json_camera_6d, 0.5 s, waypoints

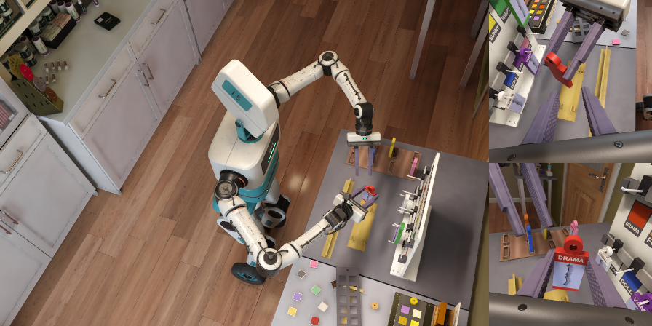R 512 122 1847, 71 -36 61, 68 57 -46, 51. L 492 39 1868, 7 95 29, -99 3 15, 39. Base. Camera 1897, -13 -54 -83
{"right": {"position": [0.512, 0.122, 1.847], "rotation": [0.184, -0.737, -0.650, 0.680, 0.573, -0.458], "gripper": 0.051}, "left": {"position": [0.492, 0.039, 1.868], "rotation": [-0.131, 0.298, -0.946, -0.989, 0.028, 0.146], "gripper": 0.039}, "base": [0.000, 0.000, 0.000]}

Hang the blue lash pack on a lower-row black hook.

{"right": {"position": [0.551, 0.084, 1.823], "rotation": [0.334, -0.569, -0.751, 0.211, 0.822, -0.529], "gripper": 0.048}, "left": {"position": [0.511, -0.018, 1.966], "rotation": [0.293, 0.189, -0.937, -0.861, 0.478, -0.173], "gripper": 0.039}, "base": [0.000, 0.000, 0.000]}
